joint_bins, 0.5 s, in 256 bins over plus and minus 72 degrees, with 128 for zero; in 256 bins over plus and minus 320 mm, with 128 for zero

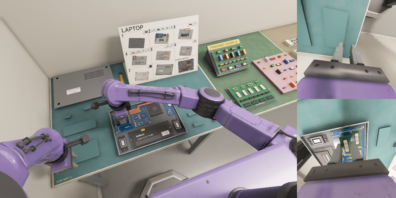R joints 75 -16 105 60 -69 -123 -154, 457 170 56, 0 -1 -100, 100 0 0, 29. L joints 170 13 -27 135 -4 -35 81, 329 391 73, 0 0 -100, -100 0 0, 25. Torso joints 722. Base. Camera 123 174 712, 50 -19 -84, -33 -95 2

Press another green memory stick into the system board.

127 128 126 127 126 131 126 66 128 128 128 128 128 128 128 67 128 128 128 128
